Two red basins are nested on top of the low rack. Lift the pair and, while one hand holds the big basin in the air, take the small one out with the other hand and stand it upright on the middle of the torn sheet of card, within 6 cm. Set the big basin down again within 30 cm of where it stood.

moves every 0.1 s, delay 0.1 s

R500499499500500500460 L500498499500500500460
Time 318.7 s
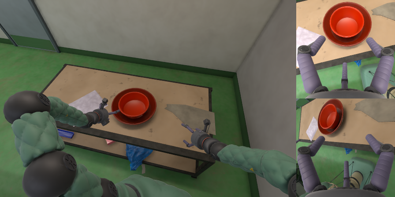C553 R556701342470566569594510532102e581587253 L440710382531567567594469488102e418589306

R497500502500499499460 L500503500499500500460
R492502506499497498460 L499512503497501501460
R484506513498494496460 L498526507495503502500
R475510520496492493467 L496539511492504504467
R467514527495489491500 L495550513490505504500
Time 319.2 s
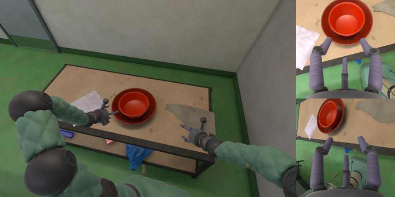C552 R552702345469568566593508536061e580588256 L440716384532570564594469487066e417592309

R462516531494487490500 L494557515488505505500
R460516534494486489500 L494560516488505505500
R459516534494487489500 L495560516488505505500
R462515532495487490500 L496554515490504505500
R466514527496489491500 L498544513492503504500
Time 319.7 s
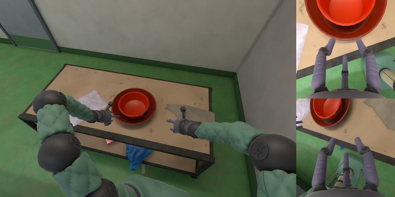C553 R537709358469578554586499552054e573592274 L438740390531582549595473485060e415610325

R470512525496490492500 L500536511494502503500
R473510523496491493500 L502528509496501502500
R474509522497491493500 L503521507
R476510519497491494500 L504514506
R481507516498493495500
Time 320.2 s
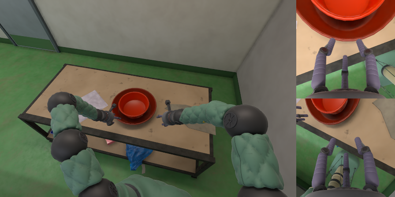C553 R523715370472586543576492565054e565593296 L437757395529587540595475484060e416624334

R486505511498495496500 L502501500
L501499499
R497500501
hold
hold
hold
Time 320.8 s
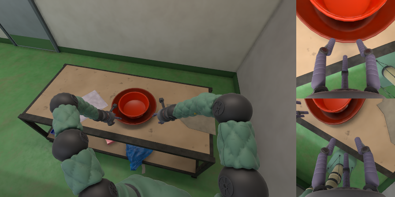C553 R517718375473588539570490571054e560594307 L438759396529587540596475484060e416627335

hold
R501498498 L501498498
R501497497 L501496497
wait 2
L501498498
hold
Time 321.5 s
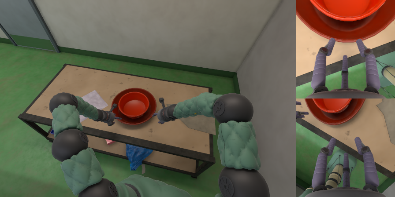C553 R517718375473588539570490571054e560593306 L438759396529587540596475484060e416626335

hold
L503503501
L505510504
L508520508
L510527512
L513534515500500501500
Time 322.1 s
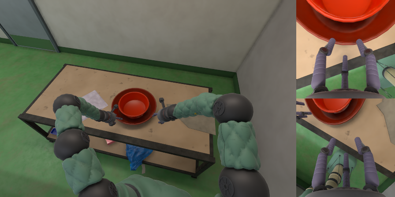C553 R517718375473588539570490571054e560593306 L440764398529587540596475484060e417630336

L514537517
L513534515
L510527512
L507519509
L505513506
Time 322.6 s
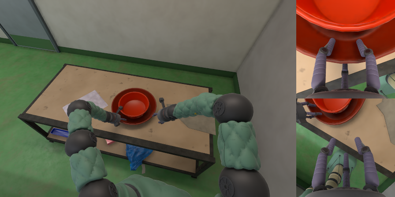C553 R517718375473588539570490571054e560593306 L445779405529587539596476484060e423646341

L503506503
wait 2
L501498498
hold
L501498498500500500460
L501498498500500500460
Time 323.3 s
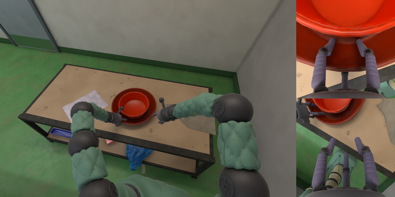C553 R517718375473588539570490571054e560593306 L446782406529587539596476484060e424651342

L501498498500500500460
L501498498500500500460
L501498498500500500460
L501498498500500500477
hold
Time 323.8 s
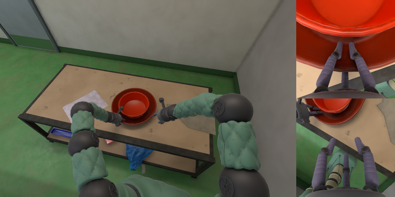C553 R517718375473588539570490571054e560593306 L446782406529587539596476484020e424651342

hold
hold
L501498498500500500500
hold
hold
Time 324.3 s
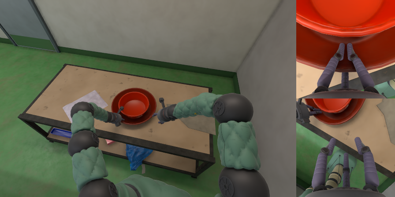C553 R517718375473588539570490571054e560593306 L446782407529587540596476483009e424651342

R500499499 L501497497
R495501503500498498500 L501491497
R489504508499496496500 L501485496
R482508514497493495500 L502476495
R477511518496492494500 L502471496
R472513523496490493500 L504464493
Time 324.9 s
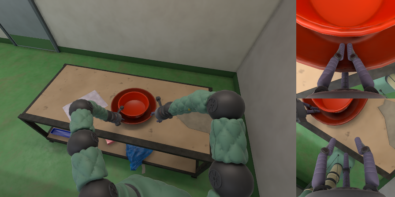C553 R514719378475590536567489573054e557594310 L446779405527588538596477484009e424647342

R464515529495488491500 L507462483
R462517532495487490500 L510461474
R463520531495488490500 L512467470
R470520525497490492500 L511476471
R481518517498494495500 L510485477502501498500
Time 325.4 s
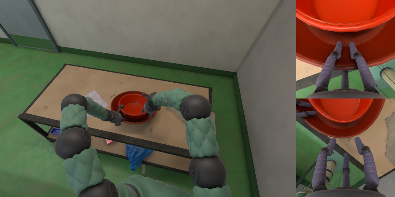C553 R498728392483596523550488586054e541610318 L450763396527588538596477484023e424631337

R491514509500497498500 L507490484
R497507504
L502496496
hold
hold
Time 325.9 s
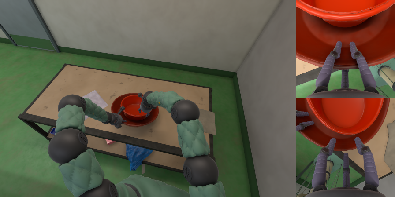C553 R494734395485596522546487588054e535620321 L452761391528589537596477484022e425627333

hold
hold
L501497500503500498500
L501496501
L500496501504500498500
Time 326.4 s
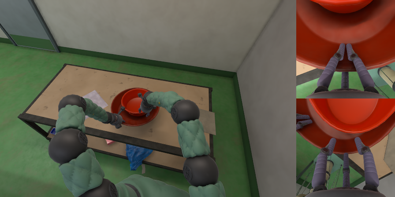C553 R494734395485596522546487588054e535620320 L452761391528588538596476484009e425627333

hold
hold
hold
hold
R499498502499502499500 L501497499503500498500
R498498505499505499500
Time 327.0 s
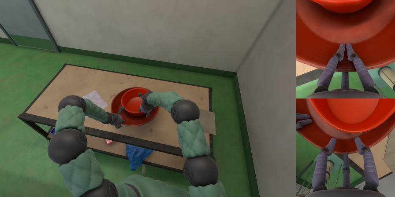C553 R494734395485596522546487588054e535620320 L452761391528588539596476483009e425627332

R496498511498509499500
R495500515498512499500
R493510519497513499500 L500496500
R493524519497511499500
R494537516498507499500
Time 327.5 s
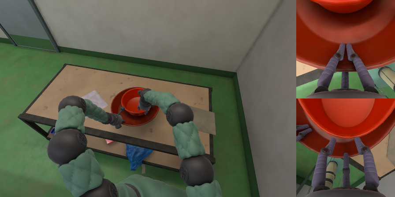C553 R492734400489597521555488583054e530628321 L452761391529587539596476483009e425628332

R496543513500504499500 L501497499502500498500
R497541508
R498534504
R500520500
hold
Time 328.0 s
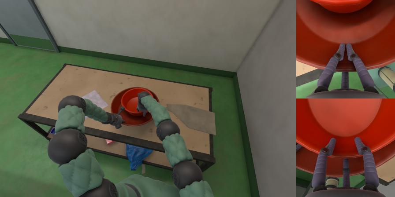C553 R490752407492598519562490578054e522660318 L452761391529587539596476483009e425628332

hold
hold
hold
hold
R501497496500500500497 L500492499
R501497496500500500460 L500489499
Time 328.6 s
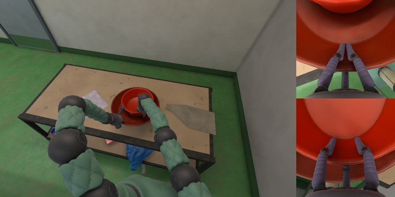C553 R490755408492598519562489578054e521668316 L452761391529587539596476483009e425628332

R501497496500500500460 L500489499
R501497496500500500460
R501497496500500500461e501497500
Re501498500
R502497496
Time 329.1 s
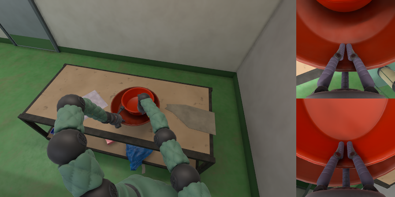C553 R489755408492598520562489578010e520669316 L452759391529588539596476483009e425625332

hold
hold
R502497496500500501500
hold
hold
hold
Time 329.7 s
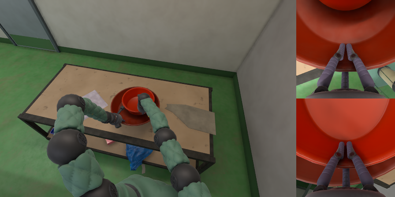C553 R490755408492598520562489578008e521668316 L452759391529588539596476483009e425625332

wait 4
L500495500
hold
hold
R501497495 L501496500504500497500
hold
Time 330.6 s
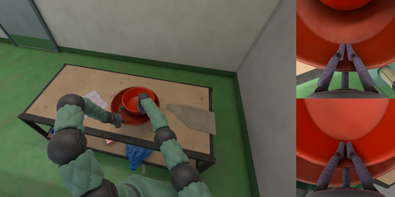C553 R490755408492598520562489578008e521668316 L452758391529588539596476483009e425625332

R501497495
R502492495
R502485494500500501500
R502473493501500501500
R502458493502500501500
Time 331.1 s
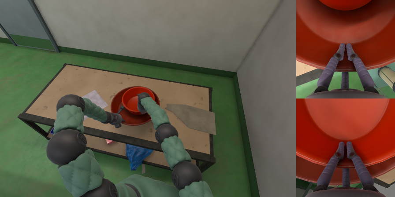C553 R490752407492598520562489578008e522662318 L452758391530587540595475483009e425625331

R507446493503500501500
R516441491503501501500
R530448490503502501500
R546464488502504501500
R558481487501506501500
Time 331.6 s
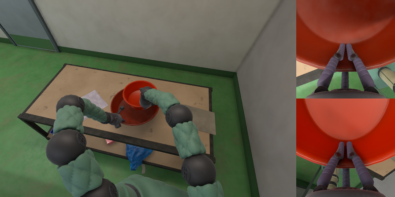C553 R496731405492597524564487576008e531628321 L452758391530586540595475483009e425625331

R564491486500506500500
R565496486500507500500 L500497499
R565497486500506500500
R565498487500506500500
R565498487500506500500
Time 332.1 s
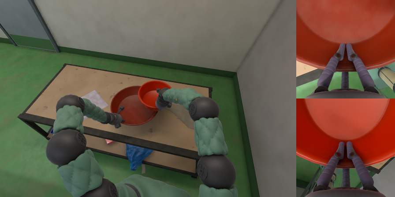C553 R521728399493597525570487570008e550615319 L452758391530586540595475483009e424625331

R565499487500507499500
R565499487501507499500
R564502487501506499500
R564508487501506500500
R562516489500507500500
